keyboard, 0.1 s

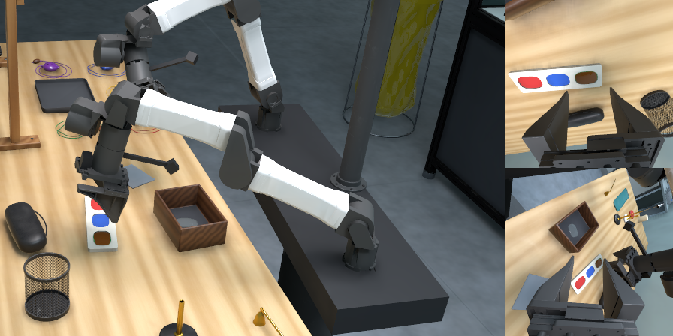R -103 795 1573, 27 63 -73, -36 -64 -68, 48. L -179 907 1355, -22 97 -7, 24 -2 -97, 68. Camera 994, 6 50 87, 99 -12 0

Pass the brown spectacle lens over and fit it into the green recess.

R> x1 L> r1
